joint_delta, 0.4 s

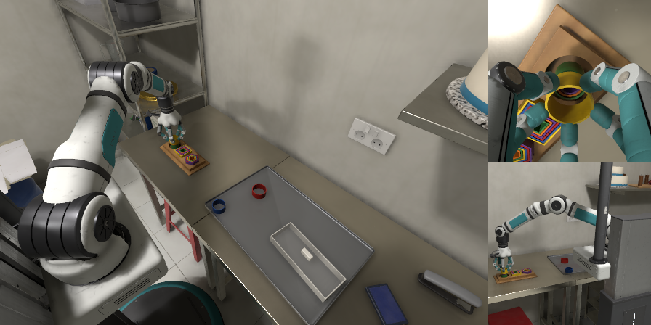R joints -51 64 59 0 56 66, 497 540 875, -1 0 -100, 96 -26 -1, 42, tips 0 -29 146, 27 -9 146, 17 23 146, -17 23 146, -27 -9 146. Torso joints 737. Base. Camera 140 -377 1595, 49 54 -69, 76 -65 3

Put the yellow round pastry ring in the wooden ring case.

R500503501501493501485t500505499i494502497m497495498r503494497l506503497 B500500500
